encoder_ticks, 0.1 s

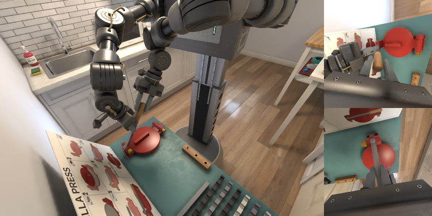R joints 90 -5 -118 50 -74 30 -25, 567 -54 142, -25 3 -97, -14 -99 0, 16. L joints 103 -12 -115 108 -73 -30 -89, 502 -45 217, 58 -9 -81, -69 47 -55, 32. Torso joints 884. Base. Camera 796 328 627, -56 -49 -67, -61 79 -7
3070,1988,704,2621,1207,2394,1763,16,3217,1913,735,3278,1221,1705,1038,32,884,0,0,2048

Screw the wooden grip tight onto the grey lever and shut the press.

3071,1989,706,2624,1207,2392,1764,0,3220,1911,733,3278,1222,1707,1384,32,884,0,0,2048
